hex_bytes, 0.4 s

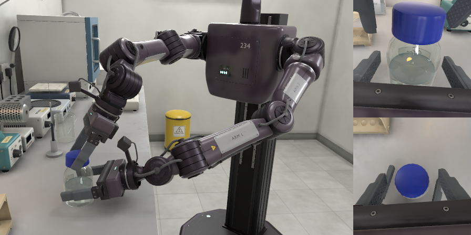R -223 317 680, -51 84 -17, -32 -1 95, 83. L -232 389 680, -98 21 2, 2 -1 100, 99. Camera 436, 1 30 95, 100 -3 0

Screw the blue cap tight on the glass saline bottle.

8F180A69888D80474D3F98097FF6A3800800800189
